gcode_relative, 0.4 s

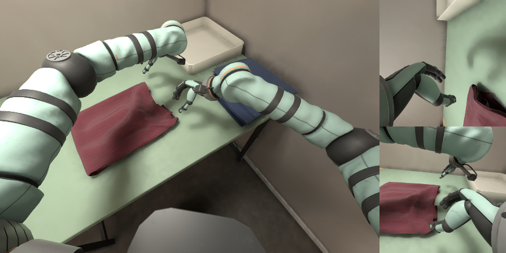R 497 110 99, -31 58 -75, 88 47 0, 46, tips 13 10 104, 18 69 106, 3 69 105. L 666 287 100, -30 60 -74, -85 -52 -8, 46, tips 13 -11 104, 18 -69 105, 3 -69 105. Base. Camera 182 13 477, 52 11 -85, 15 -99 -3

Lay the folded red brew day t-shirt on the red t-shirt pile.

T1 G91 G1 X4.5 Y0.6 Z6.1 A-6.1 B-3.4 C-5.7 S49.4
T2 G91 G1 X0.4 Y-2.8 Z6.5 A-6.6 B-2.9 C-6.6 S49.0
